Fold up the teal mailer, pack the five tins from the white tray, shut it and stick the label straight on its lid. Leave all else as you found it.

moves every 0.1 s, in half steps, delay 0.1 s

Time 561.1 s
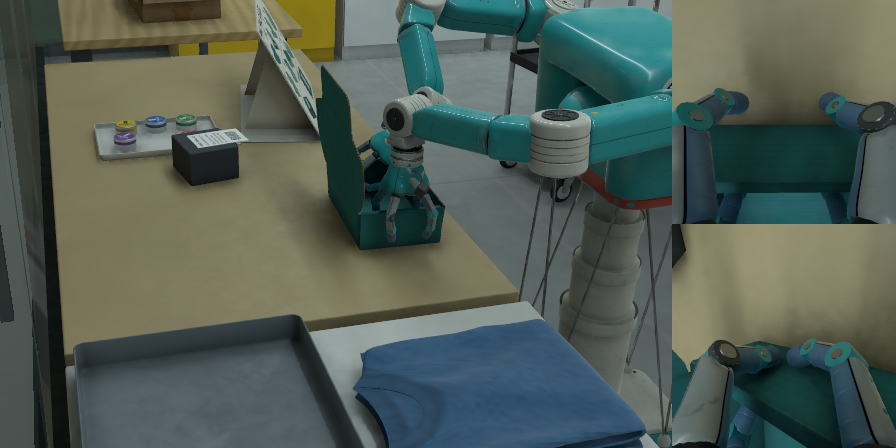C527 R515700694436577507561556445015t500487620i512500619m500516618r484500619e547622753 L535698635501600493449495414077t500545623i545500623m500454623r454500623e589636593

R501516503
Lr503500501
Lm500504500
Rt500504498i492500496m500494498r507500497 L501500492497498501500t500496500i496500500m500501500r501500500
Rt500511493i483500489m500485492r516500491 L497500497497500518500t500495500i495500500r500500499
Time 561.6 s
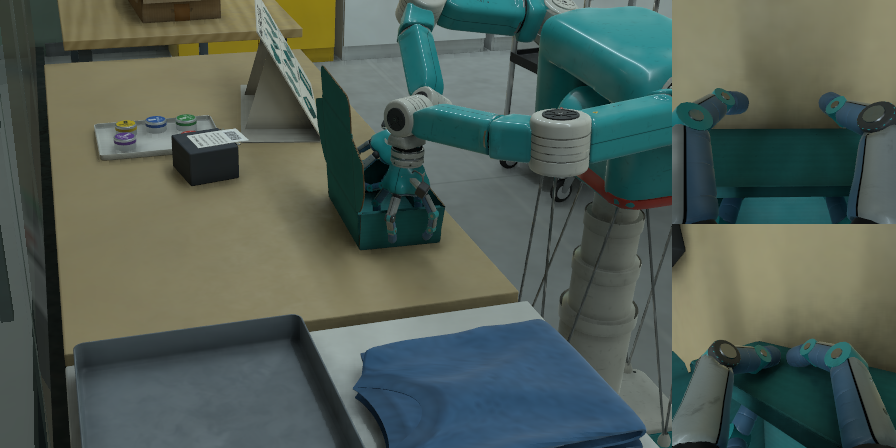C527 R515700694436577507561556445015t500487620i512500619m500516619r484500619e547622753 L535698635501600492449494414078t500544623i545500623m500453623r453500623e589636593

Rt500513492i479500486m500481489r520500488 L494502500496500537500t500495500i495500500r500500499
Rt500513492 L492502503497500550500t500495500i495500500m500501500
L489500506494502556500t500495499i495500500m500501500
L490500504494504556500t500494500i495500500r500500501
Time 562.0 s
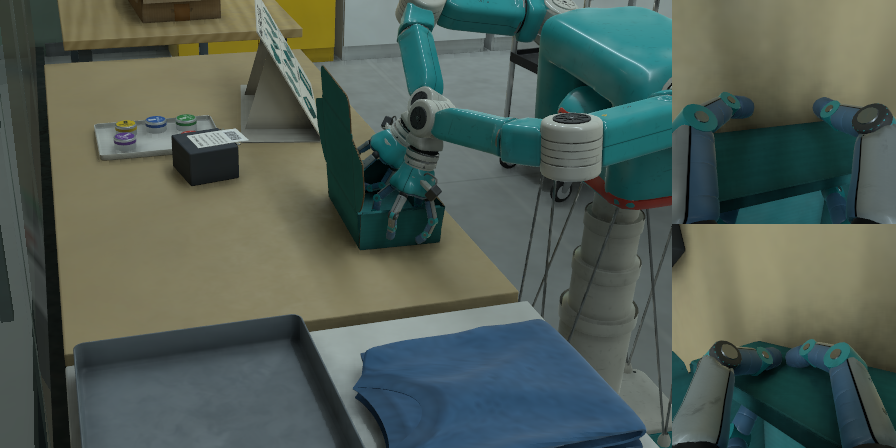C527 R515700694436577507561556444014t500488619i511500619m500516618r484500619e547622753 L533698635473596489453477415073t500538623i539500623m500452623r453500623e592636587

L490502504497506550500t500495500i495500500
L492502503499504540500t500495500i495500500e513512484
L495502502499504530500t500495500i495500500m500501501
L496500498500504517500t500495500i495500500
